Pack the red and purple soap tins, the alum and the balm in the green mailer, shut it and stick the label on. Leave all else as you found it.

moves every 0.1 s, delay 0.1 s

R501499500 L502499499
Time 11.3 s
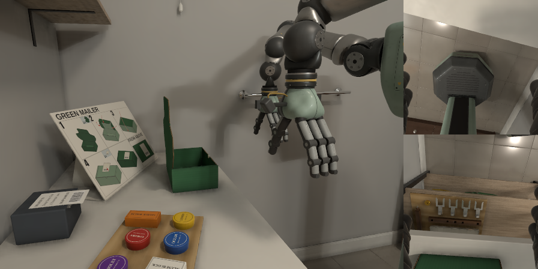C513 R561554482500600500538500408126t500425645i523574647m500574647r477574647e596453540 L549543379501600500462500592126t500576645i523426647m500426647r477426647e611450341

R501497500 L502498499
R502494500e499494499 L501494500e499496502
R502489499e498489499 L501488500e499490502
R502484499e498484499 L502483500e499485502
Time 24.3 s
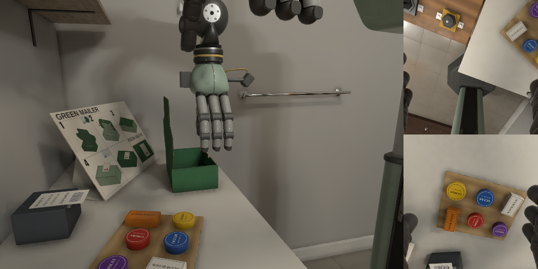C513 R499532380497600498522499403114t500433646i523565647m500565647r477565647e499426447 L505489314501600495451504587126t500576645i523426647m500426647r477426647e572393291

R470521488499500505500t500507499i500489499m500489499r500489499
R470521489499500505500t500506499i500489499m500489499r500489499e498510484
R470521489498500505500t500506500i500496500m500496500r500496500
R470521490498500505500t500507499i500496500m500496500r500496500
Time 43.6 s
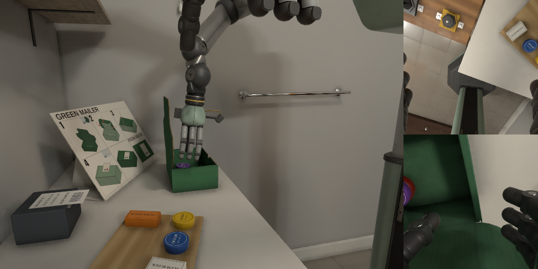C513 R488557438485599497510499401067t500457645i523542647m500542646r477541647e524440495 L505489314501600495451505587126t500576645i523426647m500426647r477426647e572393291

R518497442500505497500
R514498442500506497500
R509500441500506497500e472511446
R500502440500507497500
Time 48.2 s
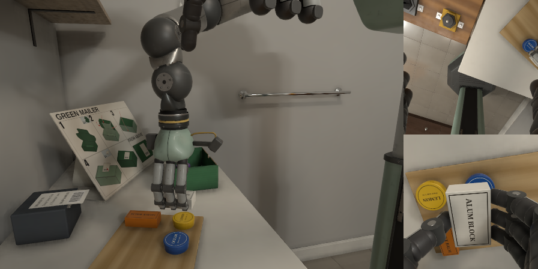C513 R485561375499600500482500402035t500473644i523526646m500526646r477526646e502456438 L505489314501600495451504587126t500576645i523426647m500426647r477426647e572393291

R515492557501496499500e507487551
R514492557501497500500
R510495557500497500500
R505497558500496500500
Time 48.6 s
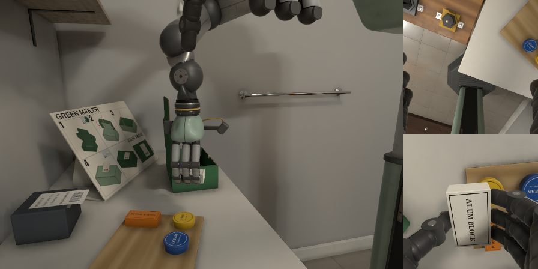C513 R491558400500600500488500401035t500473644i523526646m500526646r477526646e506451463 L505489314501600495451504587126t500576645i523426647m500426647r477426647e572393291

R501499559500496500500
R500500558500496500500
R501499558501496499500
R502498558501496499500
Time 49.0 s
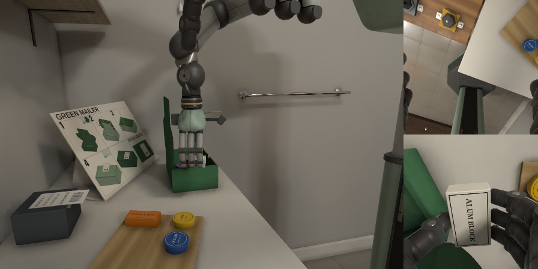C513 R492558429500600500495500400035t500473644i523526646m500526646r477526646e518445488 L505489315501600495451504587126t500576645i523426647m500426647r477426647e572393291

R499500557500496500500
R496502555500496501500
R495501543500497500500
R495501530500498500500
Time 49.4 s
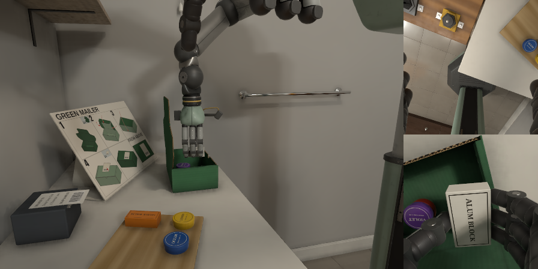C513 R491559451500600500500500400035t500473644i523526646m500526646r477526646e527441497 L505489314501600495451504587126t500576645i523426647m500426647r477426647e572393291

R497500514
R500499503
hold
hold
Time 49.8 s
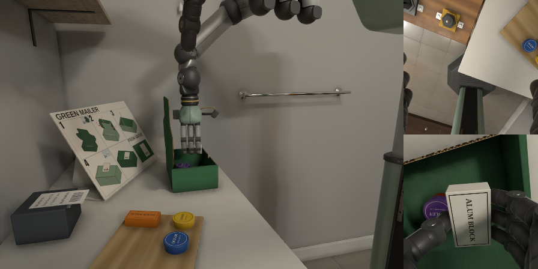C513 R489559459500600500502500400035t500473644i523526646m500526646r477526646e530440500 L505489314501600495451504587126t500576645i523426647m500426647r477426647e572393291

hold
hold
R502514500
R502531499
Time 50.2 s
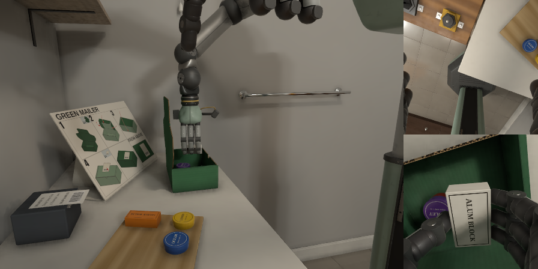C513 R489560459500600500502500400035t500473644i523526646m500526646r477526646e530440500 L505489314501600495451504587126t500576645i523426647m500426647r477426647e572393291

R501540499
R501539499e486518482
R502532499
R501522499
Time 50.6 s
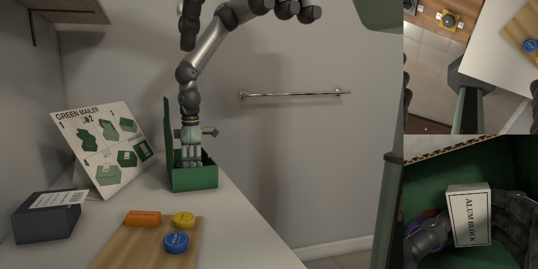C513 R489577459501600500502500400035t500473644i523526646m500526646r477526646e524447494 L505489314501600495451504587126t500576645i523426647m500426647r477426647e572393291

R503516500
R503512500
R501506499
R501501500
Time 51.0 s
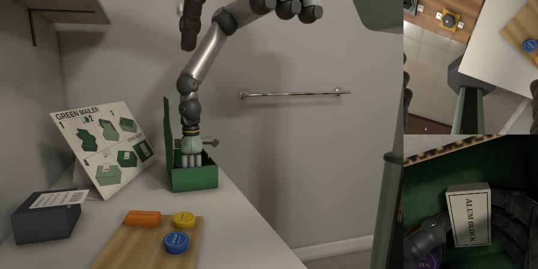C513 R489585459500600500502500400035t500473644i523526646m500526646r477526646e522451490 L505489314501600495451504587126t500576645i523426647m500426647r477426647e572393291

hold
hold
Rt500512497i500494499m500494498r500493498
Rt500504500i500498500m500498500r500498500
R501497500t500499500i500501500m500501500r500501500
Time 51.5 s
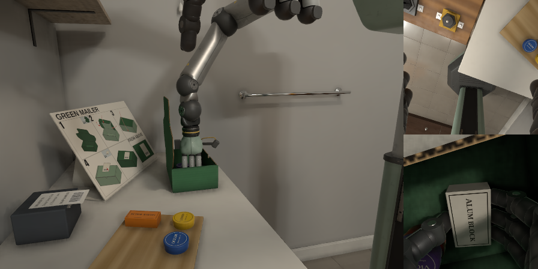C513 R489585459500600500502500400035t500473644i523526646m500526646r477526646e522452490 L505489314501600495451504587126t500576645i523426647m500426647r477426647e572393291

hold
R501497499i500501500m500501500r500501500
R502494499t500500499i500501500m500501500r500501500
R501481500t500497500i500503500m500503500r500503500
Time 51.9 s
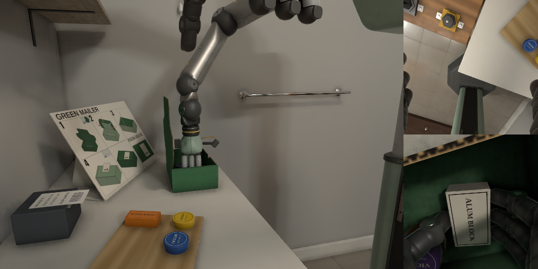C513 R489584459500600500502500400039t500471645i523527646m500528646r477528647e522452490 L505489314501600495451504587126t500576645i523426647m500426647r477426647e572393291

R501465500t500493500i500506500m500507500r500507500
R501452495t500489500i500510500m500510500r500510500
R502448487t500489500i500510500m500509500r500510500
R504461470501500501500m500506500
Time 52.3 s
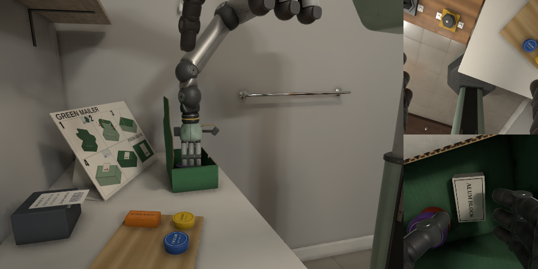C513 R489571458500600500502500400050t500466644i523533646m500534646r477534647e526444496 L505489314501600495451504587126t500576645i523426647m500426647r477426647e572393291

R504478452502501502500
R504493442503502502500m500502500r500501500e472511468
R504500439503503502500
R506500439503503502500
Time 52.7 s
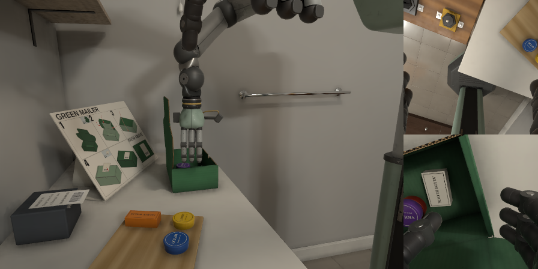C513 R490560440497600502500502400063t500459644i523540646m500539646r477540647e521444491 L505489314501600495451504587126t500576645i523426647m500426647r477426647e572393291

R507498441502504501500
R497497442501504501500
R485498446500504500500
R469501456498503498500e482506453
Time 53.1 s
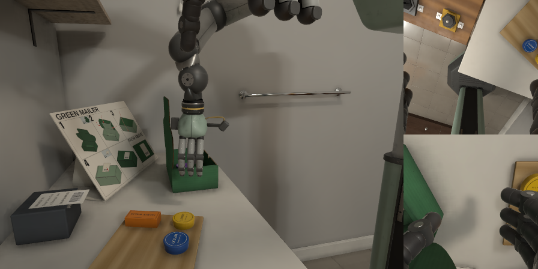C513 R490560414496600505494505400064t500458644i523540646m500540646r477540647e510451471 L505489314501600495451504587126t500576645i523426647m500426647r477426647e572393291

R456504465496502497500e486503458
R451507470496502497500
R454509473497502498500
R464508479
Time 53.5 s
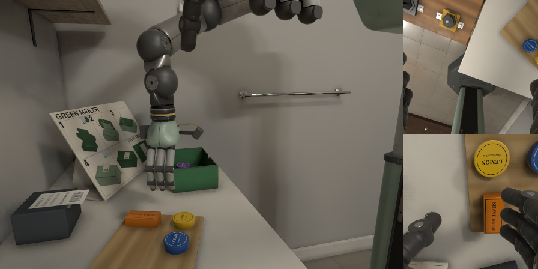C513 R472562397500600502490502400064t500458644i523540646m500540646r477540647e503454452 L505489314501600495451504587126t500576645i523426647m500426647r477426647e572393291

R476505486
R489501493500501501500
R498499498
hold
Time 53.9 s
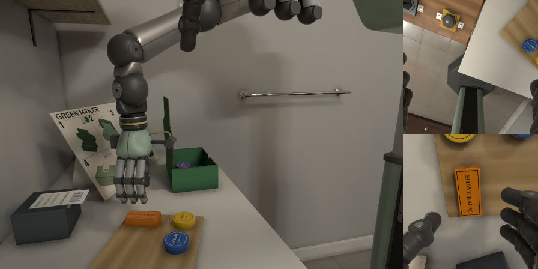C513 R460565390501600500489501401064t500458644i523540646m500540646r477540647e502456438 L505489314501600495451504587126t500576645i523426647m500426647r477426647e572393291

hold
hold
hold
R502511500t500504500i500497500m500497500r500496500
